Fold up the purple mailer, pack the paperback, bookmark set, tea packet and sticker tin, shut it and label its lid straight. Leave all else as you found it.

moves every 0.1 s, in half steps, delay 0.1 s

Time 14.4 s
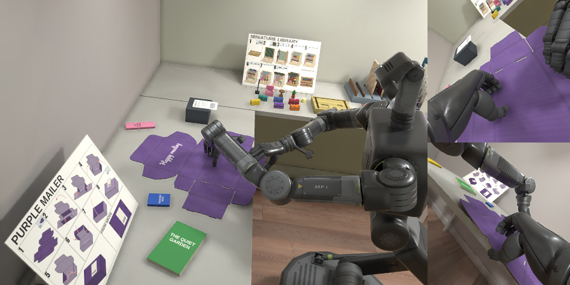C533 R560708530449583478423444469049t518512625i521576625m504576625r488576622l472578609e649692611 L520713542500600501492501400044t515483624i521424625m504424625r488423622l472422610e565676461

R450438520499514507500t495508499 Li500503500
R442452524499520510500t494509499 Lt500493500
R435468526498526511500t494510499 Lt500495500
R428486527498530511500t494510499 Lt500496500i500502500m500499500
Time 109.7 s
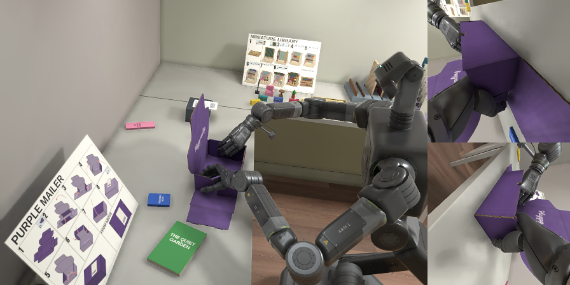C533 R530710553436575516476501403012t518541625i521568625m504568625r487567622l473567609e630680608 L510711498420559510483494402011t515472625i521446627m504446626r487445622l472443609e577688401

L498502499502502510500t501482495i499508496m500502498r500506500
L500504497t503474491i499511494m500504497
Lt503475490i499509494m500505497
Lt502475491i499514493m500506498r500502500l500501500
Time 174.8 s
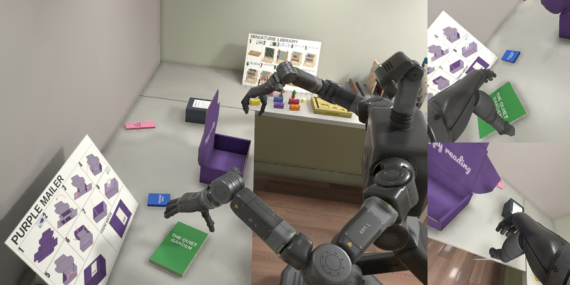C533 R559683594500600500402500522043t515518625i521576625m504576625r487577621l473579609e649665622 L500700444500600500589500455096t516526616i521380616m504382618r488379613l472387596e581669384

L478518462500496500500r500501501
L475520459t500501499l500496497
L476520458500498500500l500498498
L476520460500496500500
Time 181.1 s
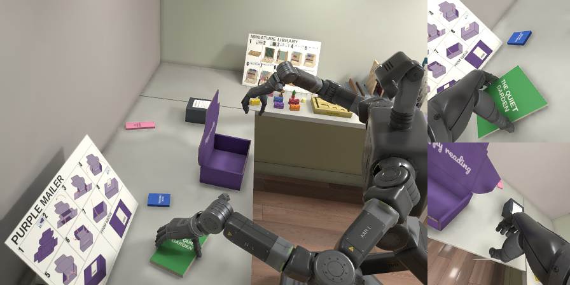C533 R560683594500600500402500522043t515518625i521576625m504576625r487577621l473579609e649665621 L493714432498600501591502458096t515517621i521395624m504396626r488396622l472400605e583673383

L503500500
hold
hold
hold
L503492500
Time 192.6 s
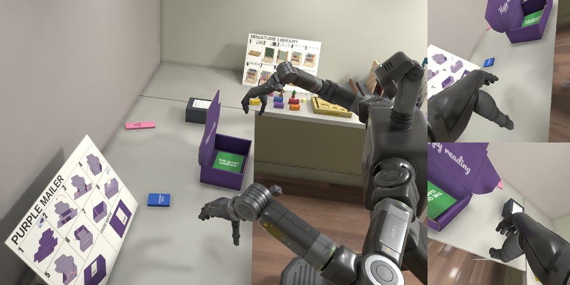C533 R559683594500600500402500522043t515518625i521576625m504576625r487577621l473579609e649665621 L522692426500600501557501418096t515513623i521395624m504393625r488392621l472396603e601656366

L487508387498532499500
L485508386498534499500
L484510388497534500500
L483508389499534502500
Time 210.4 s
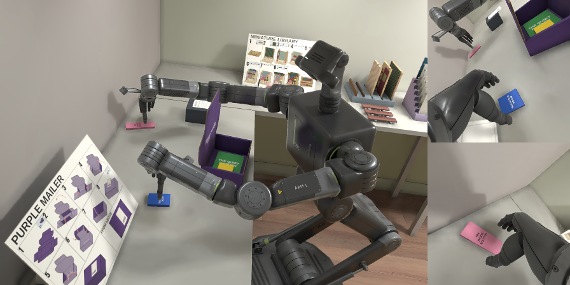C533 R439702601500600500474500597081t515498624i521594625m504595625r487595622l472596606e521666602 L472701482501600500506500400088t515505624i521402625m504402625r488402622l472401605e542667433

hold
hold
hold
R502514501t500506500i500495500m500495500r500495500l500499501 L498516499503500500500t500495500i500505500m500506500r500505500l500504502
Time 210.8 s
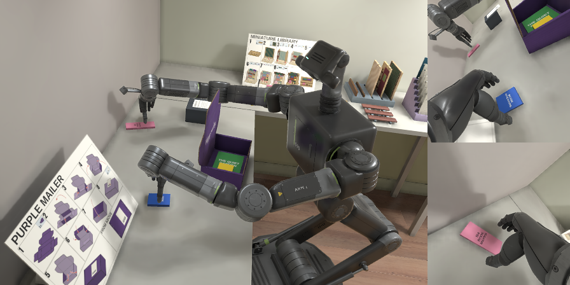C533 R439702601500600500474500596081t515498624i521594625m504595625r487595622l473596606e521666602 L472702481500600500506500400088t515505624i521402625m504402625r488402622l472401605e542667433

R502532504503500500500l500494502 L495534496
R502542504t500506500i500495500m500495500r500495500l500497501 L497542497503502500500t500496500i500504500r500505500l500504502
R500536503502502501500t500505500m500499500l500497501 L498536499m500501500
R503532503t500509500i500495500m500497500 L500532500t500494500i500503500m500502500
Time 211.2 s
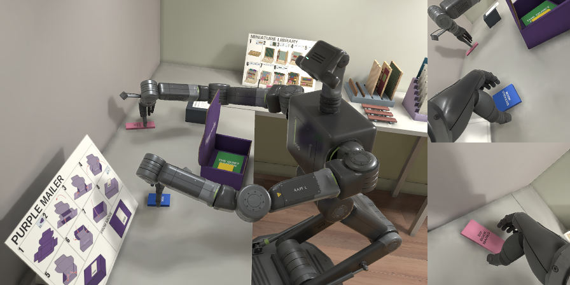C533 R439710602500600501474499597069t515505624i521589625m504589625r487589622l473589609e521670601 L471710481500600502505502400077t515500625i521407626m504408625r488407622l472406607e542670435

R503528500502500501500t500501500i500499500m500499500 L503528500t500499500i500501500m500501500
R504516498t500498500m500499500 L504516498t500495500i500503500m500502500
L503504497t500502500i500499500m500499500
Rt500497500 L503500497i500499500
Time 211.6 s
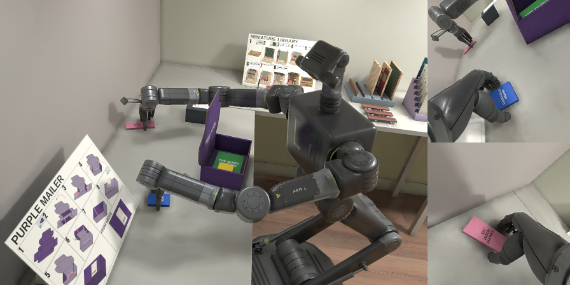C533 R439714602499600502474498597065t515507624i521588625m504588625r487589622l473588609e522671601 L471714481500600502505502400072t515496625i521409626m504409625r488408622l472406608e543671436

hold
Rt499498500
R501498498t499505500i500495500m500495500r500495500l499498500 Lt500497500i500504500m500505500r500505500l500505502
R501500498l499498500
Rt500505500i500495500m500495500r500495500l499499499 Lt500496500i500504500m500505500r500505500l500505501
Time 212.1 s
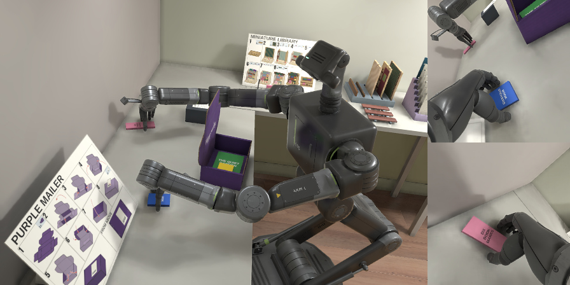C533 R439714602500600502474498597063t515507624i521585625m504585625r487586622l473585610e522671601 L471714481500600501505501400071t515497625i521410626m504411625r488410622l472409609e542671436

Rt500506500i500495500m500495500r500495500l499502499 Lt500496500i500504500m500505500r500505500l500504500
Ri500495500m500495500r500495500l499503498 Lt500496500i500504500m500505500r500505500l500504500
Ri500495500m500495500r500495500 Lt500496500i500504500m500505500r500505500l500504500
Rt500506500i500495500m500495500r500495500l499508498 Lt500495500i500505500m500500501r500505500l500505500
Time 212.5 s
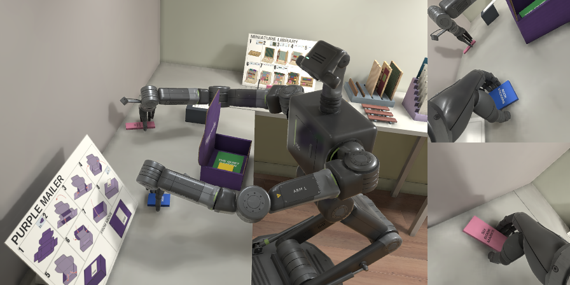C533 R439714602500600502474498597054t515510624i521579625m504579625r487580622l473583611e522671601 L471714481500600501505501400064t515495624i521415626m504416625r488416622l472415609e542671436

Ri500495500m500495500r500495500 Lt500495500m500499500r500505500l500504500
Rt501506500i500495500m500495500r500495500 Lt500495500i500505500r500505500l500504500
Ri500495500m500495500r500495500 Lt500495500i500505500r500505500l500504500
Rt501506500i500495500m500495500r500495500 Lt500494500i500505500r500505500l500504500
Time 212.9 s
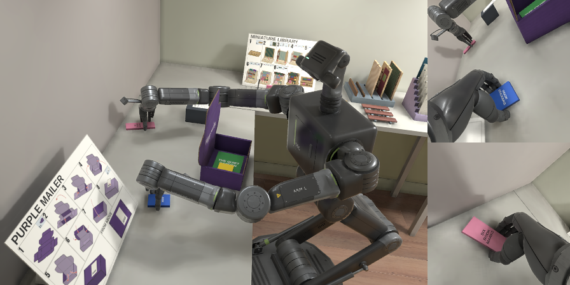C533 R439714602500600501474499597046t515512624i521573625m504573625r487574622l472590609e522671601 L471714481500600501505501400060t515493624i521421626m504416625r488422622l472421609e542671436

Rt500501500i500498500m500495500r500495500 Li500505500r500505500l500504500
Rt500504500m500499500r500494500 Lt500499500i500506500r500505500l500505500
Rt501511499i500496499m500499499 Lt500493500i500503499m500502500r500500499l500499500
Rt501519498i500493498m500498499r500498499l500499500 Lt501485499i500505499m500503500r500498500
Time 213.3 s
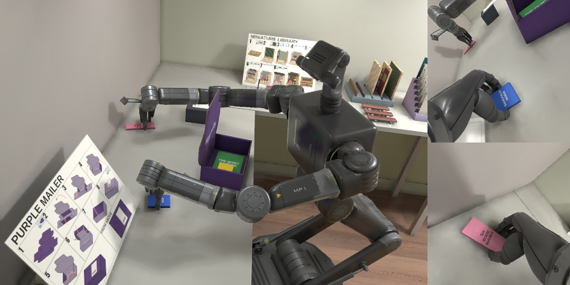C533 R439714602500600501474498597044t515511624i521571626m504570626r487569622l472590609e522671601 L471714481500600501505501400057t515493624i521424626m504416625r488427622l472426609e542671436

Rt501521497i500492498m500497499r500497499 Lt501478498i500507498m500505499
Ri500491498m500496499 Lt501480498i500508499r500502500
Rm500495499r501497499l500498500 Lt501480498i500512498m500504499l500502500
Li500513498m500503500r500504499l500503500
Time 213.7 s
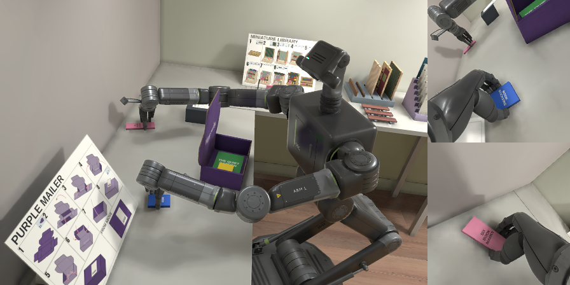C533 R439714602500600502474498597041t515514624i521570625m504570625r487569622l472589609e522671601 L471714481500600501505501400052t515489624i521423625m504421624r487424622l473423609e542671436

hold
Rr500498499l500499500 Li499513498
hold
hold
Rl500498500
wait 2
R502490501 L503490500
R502478501r500499500l500499500 L503478500
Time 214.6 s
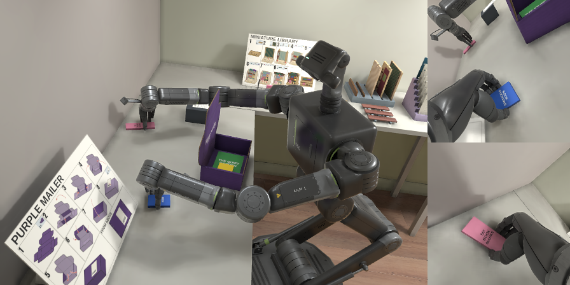C533 R439714602500600502474498597041t515514624i521570625m504570625r487569621l472584609e522671601 L471714481500600501505501400051t515489624i521423625m504422624r487424622l473426609e542671436

R503460500 L503460500
R504450498 L504452498
R504462498 L504462498e495480496
Rt500519497r500498500l500499500 Le497488497
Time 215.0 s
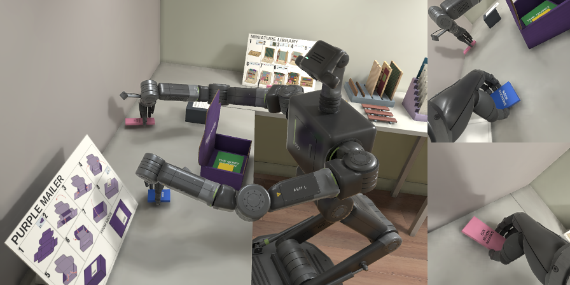C533 R439706602499600502474498597041t515514624i521570625m504570625r487569621l472584609e521669602 L471706481500600502505502400051t515489624i521423625m504422625r487424622l473426609e542668435

hold
R501496498
hold
Rr500497499l500499500
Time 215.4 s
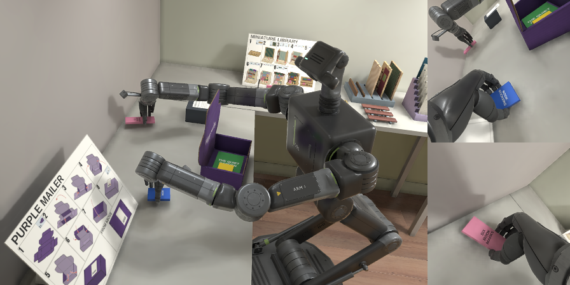C533 R439706602500600502474498597041t515514624i521570625m504570626r487569622l472583609e521669602 L471706481500600502505502400051t515489624i521423625m504422625r487424622l473426609e542668434

hold
L506498500
hold
hold
hold
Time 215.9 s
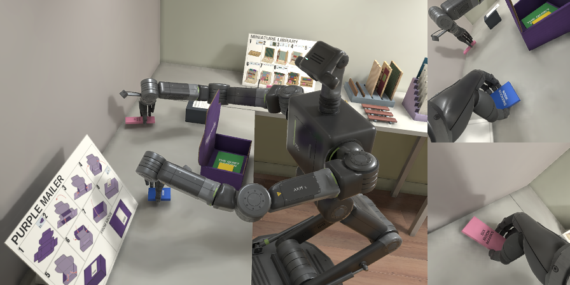C533 R439706602500600502474498597041t515514624i521570625m504570626r487569622l472582609e521669602 L471706481500600502505502400051t515489624i521423625m504422625r487424622l473426609e542668434

R521480494500488500500 L523486489500488500500
R540462490500476500500 L547474480500476500500
R557446486500468500500e542486564 L566466470500468500500
R564442484500464500500e545480564 L575462470500464500500
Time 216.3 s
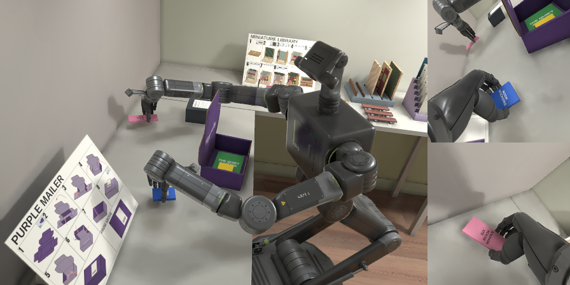C533 R445700601499600502461498592041t515514624i521570625m504570626r487569622l472582609e526668610 L478702478500600501519501402051t515489624i521423625m504422625r487424622l473426609e548673421

R566442486498462499500e548478561 L577460469500462500500
R566444486498462499500t499519497l500499500e546478554 L578462472501462498500
R563442486498462499500 L576462471501462498500
R560442486500460497500 L577462469501462498500
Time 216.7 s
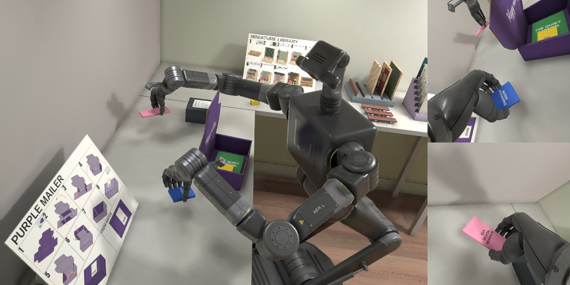C533 R458689598499600502438498578041t514514624i521570625m504570626r487569622l472581609e537663622 L494695472499600501545501411051t515489624i521423625m504422625r487424622l473426609e559675404

R552444490500462497500 L576460468501462498500
R546450490498462499500m500495498l500498500 L575462470500462497500
R542452492498460499500 L575462470500462497500
R541454493500462500500 L575462470500462500500
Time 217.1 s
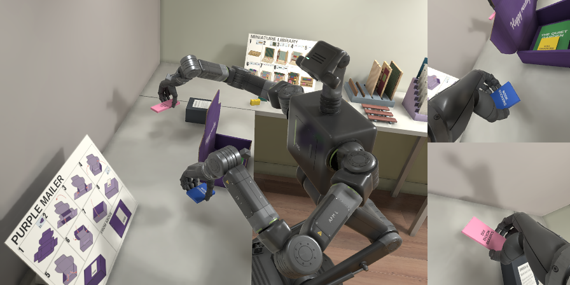C533 R468679596499600501419499558041t514514624i521570625m504570625r487569622l472580609e545658630 L509687466499600501567501426051t515489624i521423625m504422625r487424622l473426609e570674393

R541452493500462500500 L568464471500466500500t500481498i500513498m500502500
R541450493498462499500t500519497l500498500 L558470476501472498500
R541450493498460499500 L536482486500482497500
R539450492500462500500 L514492493
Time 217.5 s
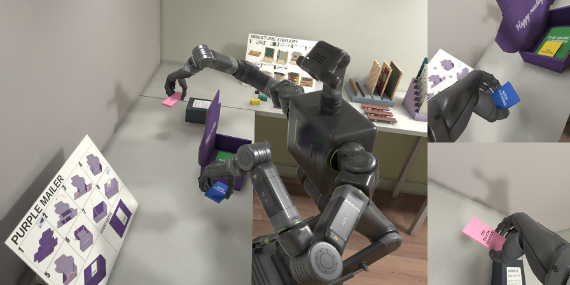C533 R476669595499600501406499534041t514514624i521570625m504570625r487569622l472578609e553653635 L520682461499600501581502441051t515489624i521423625m504423625r487424622l473426609e577671387

R540448490500462500500
R543444490498462499500l500498500
R550436488498462499500
R554424484498462499500
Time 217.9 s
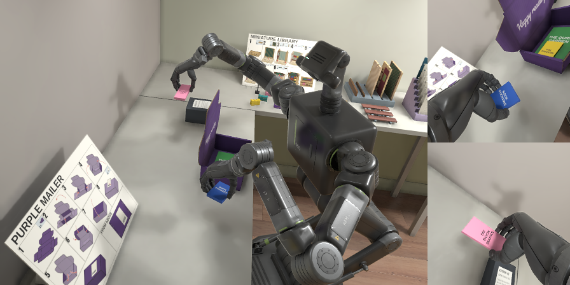C533 R484658593499600500400499507041t514514624i521570625m504570625r487569622l472576609e559649638 L520682461500600501581501441051t515489624i521423625m504423625r487424622l473426609e576670387

R556422482500462500500
R556422482500462500500t501519497l500498500
R551432484498466499500
R542444486498472499500
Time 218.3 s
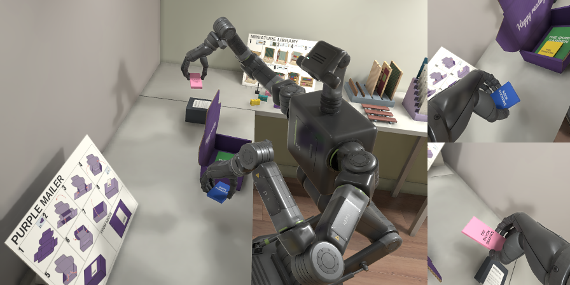C533 R495643590499600500402499481041t515514624i521570625m504570625r487569622l472574609e558648637 L520682461500600501581501441051t515489624i521423625m504423625r487424622l473426609e576670387

R525464490
R512484495501494498500l501498500
hold
hold
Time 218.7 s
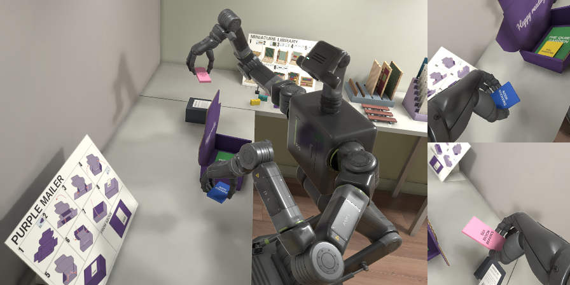C533 R498639589500600500404500473041t515514624i521570625m504570625r487569622l473572609e555648636 L520682461500600501581501441051t515489624i521423625m504423625r487424622l473426609e576670387

R501498498
hold
hold
R503498497
hold
R503498497
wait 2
B497500496
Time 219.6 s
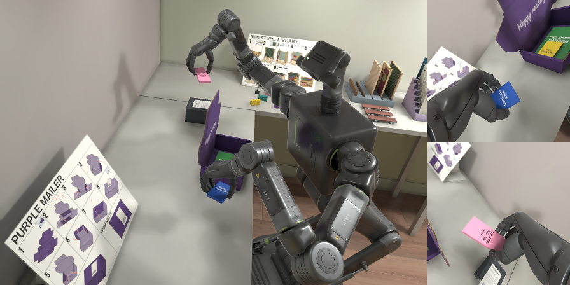C533 R498639589500600500404500474041t515514624i521570625m504570625r487569622l473572609e555648636 L520682461500600501581501441051t515489624i521423625m504423625r487424622l473426609e576670387

B488499486
B476498471
B463498456
B453498445
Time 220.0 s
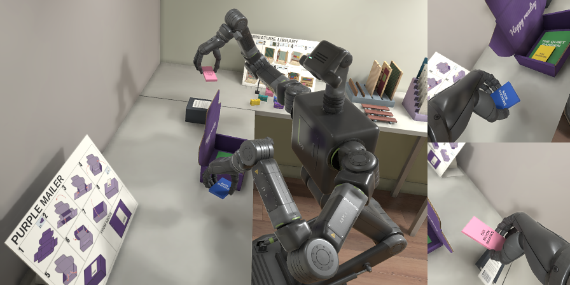C533 R513639601501600500402501482041t515514624i521570625m504570625r487569622l473572609e575648644 L525682472500600501576501435051t515489624i521423625m504423625r487424622l473426609e576670394

B446499436
B442499431
L498500496 B441499430
R497498495500500500500 B443499432
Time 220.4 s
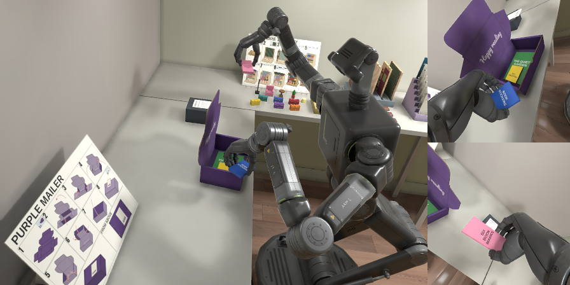C533 R560639627500600500400500502041t515514624i521570625m504570625r487569622l473572609e627648656 L544682499500600501561501421051t515489624i521423625m504423625r487424622l473426609e577670412

B449499438
B455498445
B465498458
B476499472
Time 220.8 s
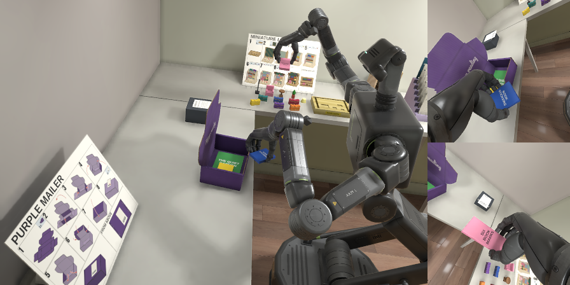C533 R600639641500600500402500519041t515514624i521570625m504570625r487569622l473572609e670648658 L563681517500600501547501412051t515489624i521423625m504423625r487424622l473426609e580670426

B490500488
hold
hold
hold
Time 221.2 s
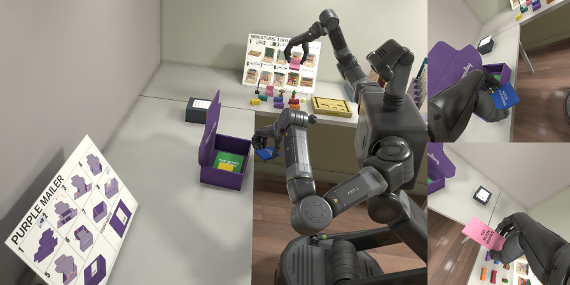C533 R603640641500600500402500521041t515514624i521570625m504570625r487569622l473572609e675648658 L564682518500600501545501411051t515489624i521423625m504423625r487424622l473426609e580671427

hold
hold
hold
Lm500503499r501503500
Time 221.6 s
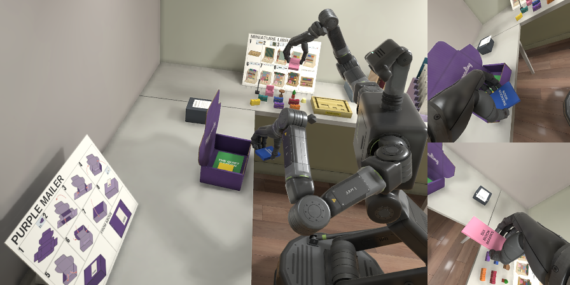C533 R604639642500600500402500521041t515514624i521570625m504570625r487569622l473572609e676648658 L565681519500600501545501411051t515489624i521423625m504423625r487424622l473426609e580670427

hold
hold
hold
R487512481 L486500509500488500500
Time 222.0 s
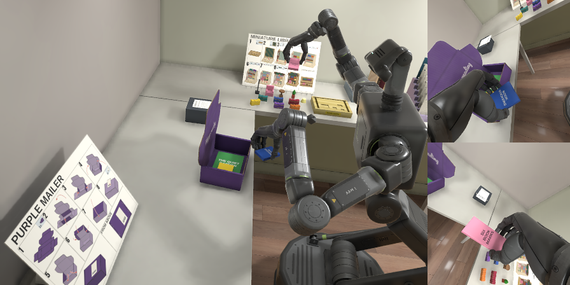C533 R604639642500600500402500521041t515514624i521570625m504570625r487569622l473572609e676648658 L565682519500600501545501411051t515489624i521423625m504423624r488424622l473426609e580670427

R471530464 L470506525500474500500
R454546449 L457508534502466501500
R445554444502502501500 L456510536502464501500
R441560437500502503500 L454508537502462501500
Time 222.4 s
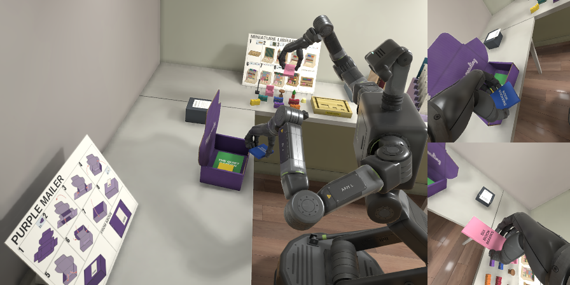C533 R595648633500600500402500522041t515514624i521570625m504570625r487569622l473572609e670651658 L557684525500600501563501422051t515489624i521423625m504423624r488424622l473426609e577671435

R442560436 L456508536499462502500
R443558434 L457508537499464502500
R443558437 L457510537500464503500
R443558437502502501500 L456508536502464501500
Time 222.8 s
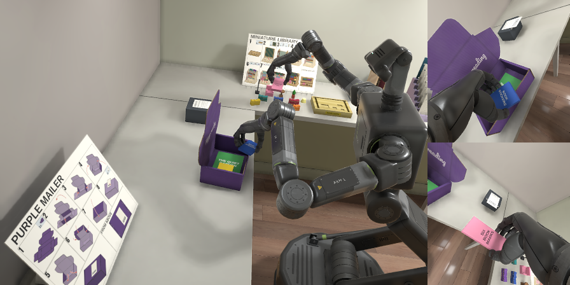C533 R583661620499600500402499522041t515514624i521570625m504570625r487569622l473572609e658656656 L547686533499600501581501441051t515489624i521423625m504423624r488424622l473426609e573671446

R442560436 L456508536502462501500
R442558436500502503500 L456508536502462501500
R445558438 L457512537500464503500
R454548446 L462518531500468503500
